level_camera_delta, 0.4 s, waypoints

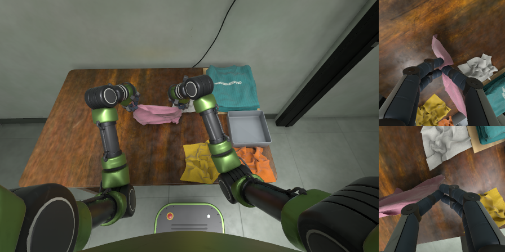R -44 639 478, -3 96 29, 97 11 -24, 0, tips 0 -6 146, 12 4 147, -12 5 148. L -250 638 477, -3 96 28, 55 -22 81, 0, tips 0 7 146, 12 -5 148, -12 -6 147. Base. Head 0 60. Camera 859, 0 87 50, 100 0 0

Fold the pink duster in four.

R501550459495500499500t500512494i500490496m500489495 L500550459493505499500t500487494i500511495m500510496 B500500500 E501500
